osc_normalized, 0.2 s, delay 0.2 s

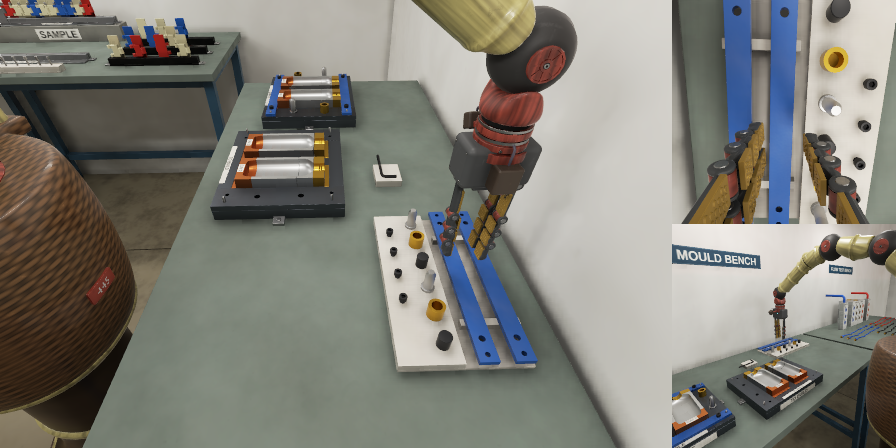R 790 75 91, -1 0 -100, -98 -19 1, 37. Camera 629 -334 481, -7 74 -67, 100 9 -1

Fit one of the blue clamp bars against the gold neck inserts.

[0.002, -0.004, -0.004, 0.001, -0.003, -0.010, 0.44]
